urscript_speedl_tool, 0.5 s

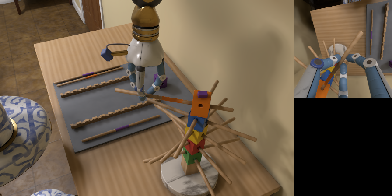R -9 490 545, -4 99 -14, 22 14 96, 15, tips 0 -14 148, 14 9 147, -13 8 146. Base. Camera 807, 0 68 73, 100 0 0

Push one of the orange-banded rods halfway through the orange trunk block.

speedl(in_tool([-0.115, 0.001, 0.001, 0.00, 0.00, 0.00]), a=5)
rq_move(235)
set_thumb([0.000, 0.000, 0.000])
set_index([0.000, 0.000, 0.000])
set_middle([0.000, 0.000, 0.000])
set_base([0.000, 0.000, 0.000])
